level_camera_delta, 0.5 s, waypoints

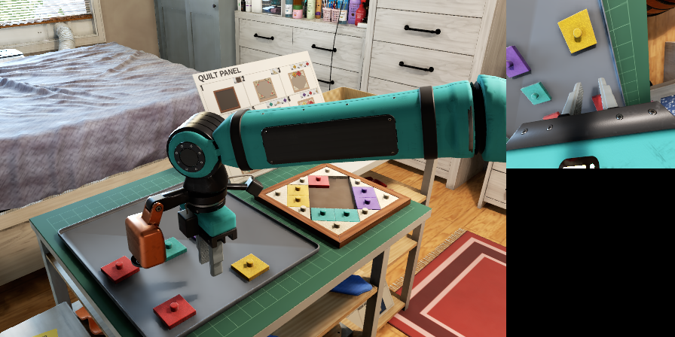R -79 489 606, 1 100 1, 57 0 -82, 30. Camera 1411, 0 45 89, 100 1 0

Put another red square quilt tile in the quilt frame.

R442515439499506501500
